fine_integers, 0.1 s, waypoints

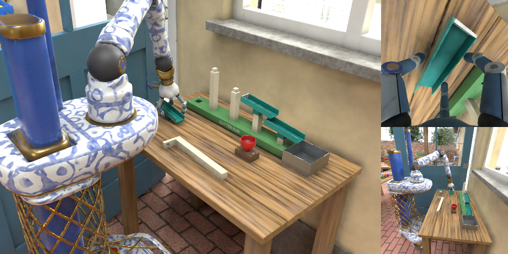R 494 251 40, 23 9 -97, 97 -9 22, 86, tips 0 -51 147, 44 25 147, -44 25 147. Base. Camera -445 -968 800, 57 66 -48, 76 -65 1
49437,25135,3987,22225,20579,3524,8603,0,-5118,14668,4422,2549,14654,-4406,2535,14677,0,0,0

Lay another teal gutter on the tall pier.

49317,25152,3939,22213,20591,3332,7367,0,-4318,14668,3722,2149,14654,-3706,2135,14677,0,-26,-2
